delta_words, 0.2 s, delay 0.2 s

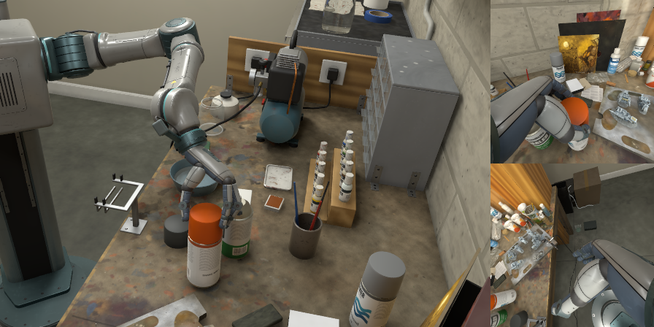R -470 435 625, 78 62 9, -35 55 -76, 93, tips 15 -10 122, 21 103 119, 4 105 123, -13 105 119, -28 101 98. L -28 563 649, -12 83 -55, -97 1 24, 57, tips 21 -10 123, 21 -81 123, 3 -83 123, -13 -79 120, -28 -99 100. Camera 728, 4 56 83, 100 -8 0

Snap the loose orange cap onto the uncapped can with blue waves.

R right 0 L down 9 close 14t500486499i500507500m500504500r500502500l500500500
